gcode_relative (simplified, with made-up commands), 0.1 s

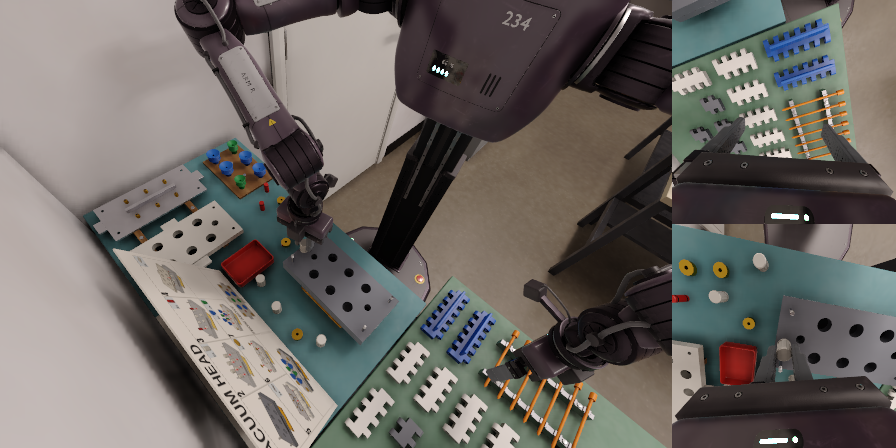R 392 -149 114, 0 0 -100, -5 100 0, 20. L 401 330 181, 0 0 -100, -82 58 0, 110. Base. Camera 690 57 740, -51 -23 -83, -53 84 9

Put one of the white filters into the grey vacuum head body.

T1 G91 G1 X7.6 Y23.0 Z3.4 A0.0 B0.0 C0.0 S0.0
